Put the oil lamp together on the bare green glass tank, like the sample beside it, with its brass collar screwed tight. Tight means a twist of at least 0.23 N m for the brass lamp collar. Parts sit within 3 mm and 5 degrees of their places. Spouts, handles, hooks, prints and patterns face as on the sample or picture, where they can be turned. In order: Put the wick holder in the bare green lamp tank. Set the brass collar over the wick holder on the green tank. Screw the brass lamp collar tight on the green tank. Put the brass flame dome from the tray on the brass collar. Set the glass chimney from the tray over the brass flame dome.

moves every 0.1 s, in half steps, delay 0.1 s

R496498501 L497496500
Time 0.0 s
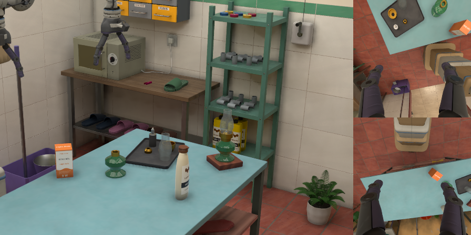C519 R372613647500600500571500571126t500426646i500574647e322532627 L448618732500600500429500429126t500575646i500426647e418524773

B502504501
B506516503
B511531506
B516544509
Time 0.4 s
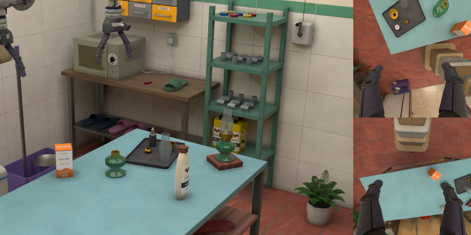C519 R375613649500600500570500571126t500426646i500574647e325532628 L451617734500600500430500429126t500575646i500426647e420524774

B519552512
B520554512
B520553511
B517545510
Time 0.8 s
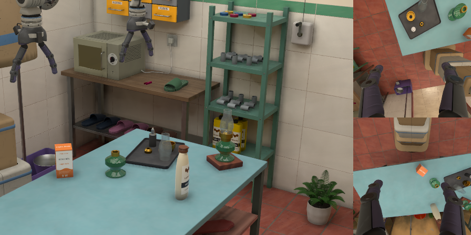C519 R399614661499600500568501573126t500426646i500574647e346532638 L472618749499600500432499427126t500575646i500426647e437524786

R490496495 B512532507
L490494498 B505515503
hold
hold
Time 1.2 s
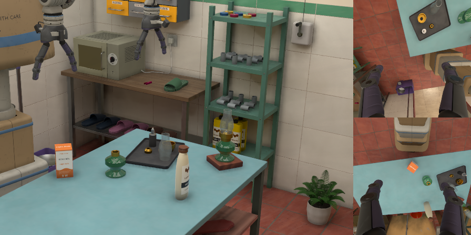C519 R410613667499600500567501574126t500426646i500574647e360532643 L482618757499600500433499426126t500575646i500426647e448524795

hold
hold
hold
hold
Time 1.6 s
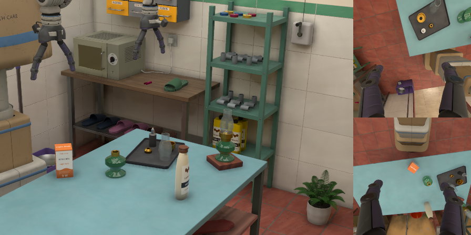C519 R409613667500600500567500574126t500426646i500574647e361532644 L481618756500600500433500426126t500575646i500426647e448524795

hold
hold
L496496501
L498496504497498500500
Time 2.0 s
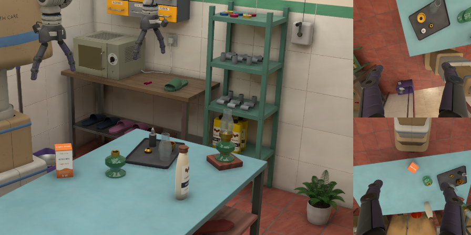C519 R409613667500600500567500574126t500426646i500574647e360532644 L481618756500600500433500426126t500575646i500426647e448524795

L498496507497494500500
L498494510494492500500
L495492512492490499500e491504523
L495492515490488501500e489506530
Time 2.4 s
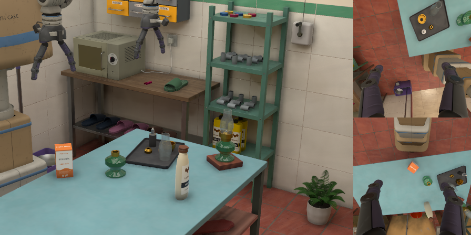C519 R409613667500600500567500574126t500426646i500574647e361532644 L481617758500600497436497423126t500575646i500426647e448525798

L492492515487484500500e489512536
L492494512484482503500e487518543
L487496509481482503500e485524547
L484500503478482505500e486530549
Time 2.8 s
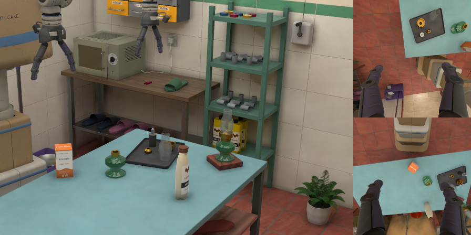C519 R409613667500600500567500574126t500426646i500574647e360532644 L480617760499599486445488417126t500575646i500426647e444527806

L479502497477482507500e486538551
L478506490474482509500e489546549
L474508482472484511500e491554545
L474510475473484515500e495562541
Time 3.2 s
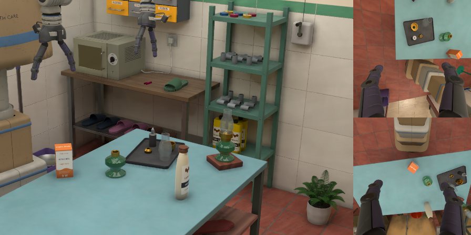C519 R409613667500600500567500574126t500426646i500574647e360532644 L477618759498596472456474414126t500575646i500426647e440534817

L471514469475482516500e500568531
L473520465477480519500e505570525
L475524464481480524500e512570514
L475526461484480527500e517572504
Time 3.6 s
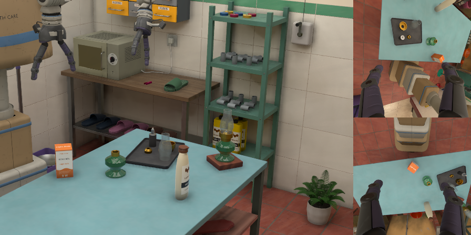C519 R409613667500600500567500574126t500426646i500574647e360532644 L472622751492587452473452417126t500575646i500426647e439547824

L472526455488480529500e522570495
L473524450492484528500e530564480
L469522445498488528500e537556469
L469518442501494526500e537546460
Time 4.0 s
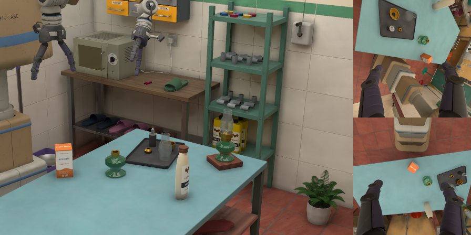C519 R409613667500600500567500574126t500426646i500574647e360532644 L467627741481580443495442419126t500575646i500426647e443561824

L470514444505496522500e542536454
Re502500506 L475508445509498516500e541518447
L478502450513500512500e541500444
L484496456518500509500e543486440
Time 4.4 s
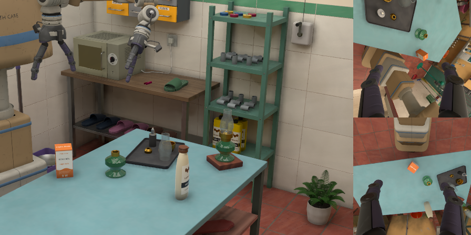C519 R409613667500600500567500574126t500426646i500574647e361532644 L462631730471579446505445417126t500575646i500426647e451568815

L491492465521500503500e538474439
L502490477523498499500e530468443
L509488489525496495500e523462446
L516486500528494492500e518452448
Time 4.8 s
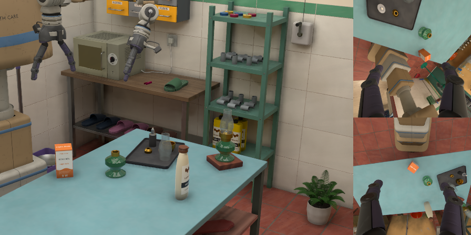C519 R409613667500600500567500574126t500426646i500574647e360532644 L461630724469585458508458410126t500575646i500426647e459564804

L525482510529492488500e512444453
L531478521530488485500e505438459
L535476528528486484500e500442466
L540470534528486484500e497442466
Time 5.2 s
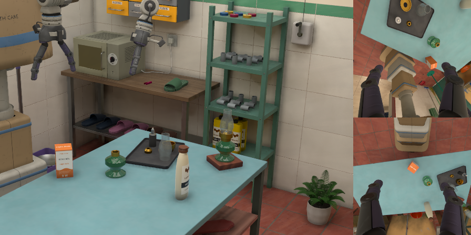C519 R409613667500600500567500574126t500426646i500574647e360532644 L468627727478594475512477403126t500575646i500426647e461553795

L540470537525486484500e493444470
L539466540524484482500e489448478
L535466538520484483500e487454482
L530466535517484486500e489460483
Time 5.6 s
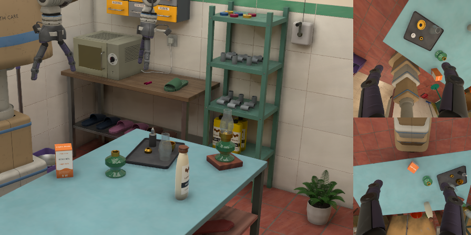C519 R409613667500600500567500574126t500426646i500574647e360532644 L477621736491599490521492402126t500575646i500426647e460542790

L524468532514486488500e490466485
L519474526512490490500e491474487
L513480518509492492500e494482490
L505488509e498490491
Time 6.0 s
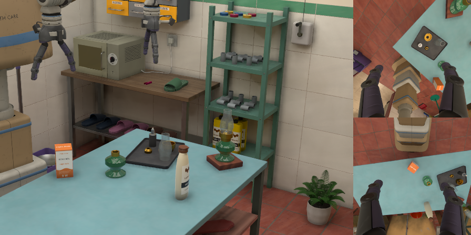C519 R409613667500600500567500574126t500426646i500574647e360532644 L482616742499600498529499404126t500575646i500426647e457535789

L500492506503498497500
hold
hold
hold
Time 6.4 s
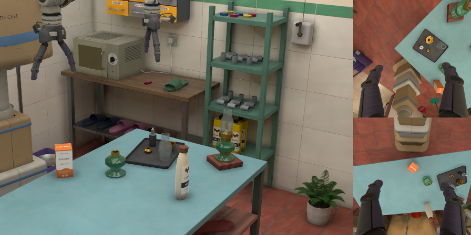C519 R409613667500600500567500574126t500426646i500574647e360532644 L483615743500600500530500405126t500575646i500426647e457533788

hold
hold
L494496500
L492494499
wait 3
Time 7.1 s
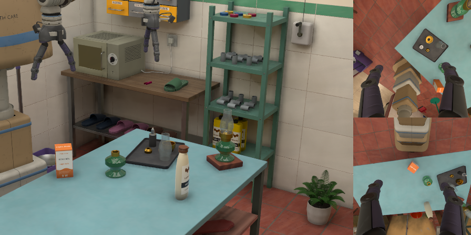C519 R409613667500600500567500574126t500426646i500574647e360532644 L483615743500600500530500405126t500575646i500426647e456533789

R497500500 L497498500
R496508501e507522502 L497506500e507524499
R496520501e510542499 L497520500e511548501
R496534501e510558497 L496534501e511562501
R497546500e510566497 L497544500e509560498
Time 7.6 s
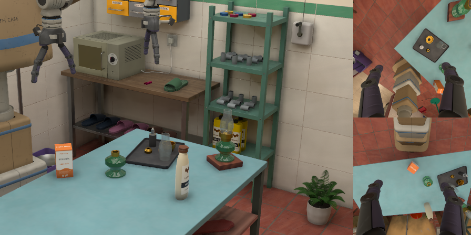C519 R409616667500600500567500574126t500426646i500574647e361536644 L483618743500600500530500405126t500575646i500426647e457537789

R494556500e512570495 L497554500e506556498
R494550500e509562498 L497550500e505548496
R494544500e507552502 L494544500e503544497
R497538500e504544505 L494536500e502542496
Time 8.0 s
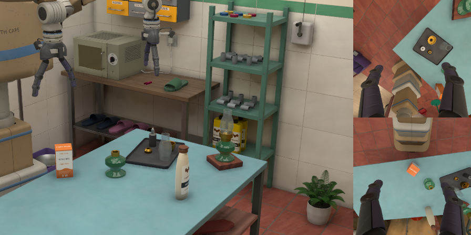C519 R409627667500600500567500574126t500426646i500574647e363549642 L483629743500600500530500405126t500575646i500426647e459549789

R496544501e505546503 L496542501e503546497
R496540501e504544502 L497540500e502544496
R497540500e504544502 L497538500e502542496
R496542498e504544502 L496540501e502544496
